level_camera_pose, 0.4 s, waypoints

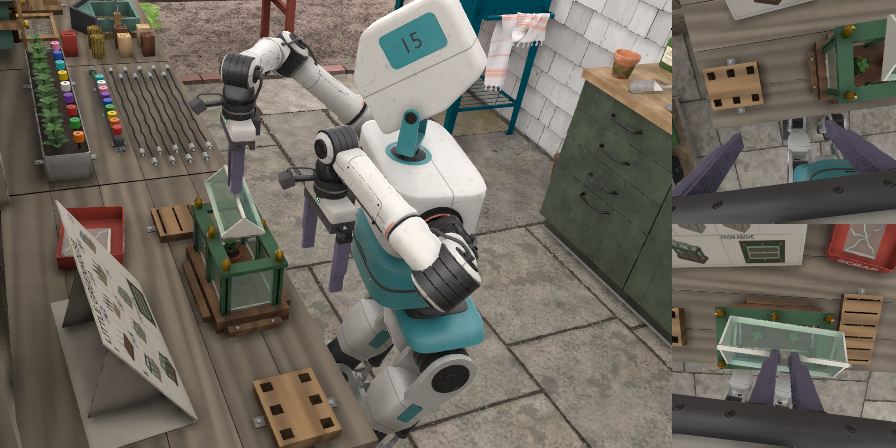R -126 808 1250, -1 100 0, -31 0 95, 18. L 66 831 1037, 0 100 0, -40 0 92, 128. Base. Camera 1079, 7 58 81, 99 -11 0
R469702563499600500469500595018 L517708509500600500460500592128 B500500500

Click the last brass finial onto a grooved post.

R471703558500600500461500592000
